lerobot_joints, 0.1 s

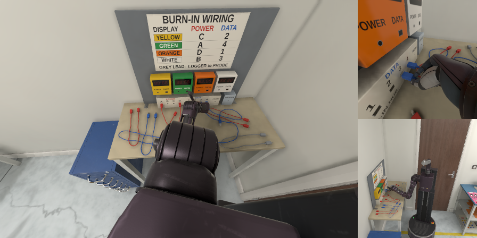R joints 7 9 91 103 -33 -65 85, 34 -636 44, 18 -62 -77, -96 -28 0, 0, tips 12 31 104, 13 47 105, 5 37 62, -8 34 55, -18 33 50. Torso joints 691. Base. Head -78 52. Camera 65 -76 605, 13 -60 -79, -98 -21 0
{"j1.pos": 6.9, "j2.pos": 8.8, "j3.pos": 90.8, "j4.pos": 103.0, "j5.pos": -33.2, "j6.pos": -65.4, "j7.pos": 84.8, "grip.pos": 0, "thumb_x.pos": 12.4, "thumb_y.pos": 30.5, "thumb_z.pos": 104.1, "index_x.pos": 13.5, "index_y.pos": 47.4, "index_z.pos": 105.0, "middle_x.pos": 4.7, "middle_y.pos": 36.6, "middle_z.pos": 62.4, "ring_x.pos": -8.1, "ring_y.pos": 33.7, "ring_z.pos": 55.1, "little_x.pos": -18.2, "little_y.pos": 32.9, "little_z.pos": 49.7, "t1.pos": 691.2, "forward.pos": 0.0, "left.pos": 0.0, "turn_left.pos": 0.0, "pan.pos": -77.9, "tilt.pos": 52.1}

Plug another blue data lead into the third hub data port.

{"j1.pos": 7.2, "j2.pos": 9.6, "j3.pos": 90.6, "j4.pos": 101.8, "j5.pos": -33.7, "j6.pos": -65.1, "j7.pos": 85.1, "grip.pos": 0, "thumb_x.pos": 13.7, "thumb_y.pos": 39.0, "thumb_z.pos": 101.1, "index_x.pos": 15.5, "index_y.pos": 37.1, "index_z.pos": 101.5, "middle_x.pos": 4.9, "middle_y.pos": 36.5, "middle_z.pos": 60.3, "ring_x.pos": -8.1, "ring_y.pos": 33.8, "ring_z.pos": 53.2, "little_x.pos": -17.2, "little_y.pos": 32.9, "little_z.pos": 47.8, "t1.pos": 691.2, "forward.pos": 0.1, "left.pos": -0.2, "turn_left.pos": 0.0, "pan.pos": -77.9, "tilt.pos": 52.1}
